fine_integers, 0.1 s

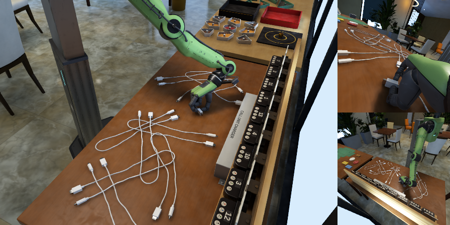R 255 -545 802, -30 -24 -92, -95 19 26, 5, tips 18 32 105, 18 60 108, 7 45 63, -10 43 55. Base. Camera -299 -1208 1536, 40 65 -65, 86 -52 1
25539,-54545,80213,17800,-20914,-193,527,1792,3217,10519,1845,6008,10763,669,4481,6262,-997,4276,5546,0,0,0

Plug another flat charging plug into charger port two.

25573,-54533,80157,17827,-20917,-169,896,1790,2816,10645,1847,6012,10758,671,4484,6255,-995,4280,5539,1,0,5
